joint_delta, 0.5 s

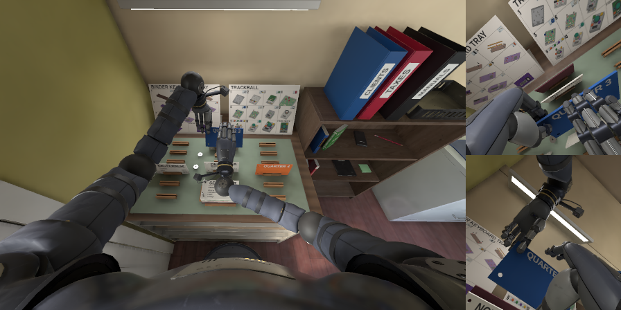R joints 24 6 -67 84 -78 -65 96, 579 44 202, 90 -1 -44, 44 0 90, 96, tips 15 -20 119, 21 111 122, 4 114 121, -13 114 118, -28 111 98. L joints 54 10 -34 72 31 -103 30, 607 107 223, -44 -3 -90, -90 1 44, 0, tips 15 -38 124, 21 -52 126, 4 -52 125, -13 -47 122, -28 -49 109. Torso joints 865. Base. Head 0 54. Camera 123 0 716, 58 0 -81, 0 -100 0

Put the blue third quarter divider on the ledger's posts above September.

R507497516492530521508491t500516505i500484503m500485504r500485504l500488508 L500500500499500500500500t501488496i499510496m501504499r500500500l500499500 B500500500
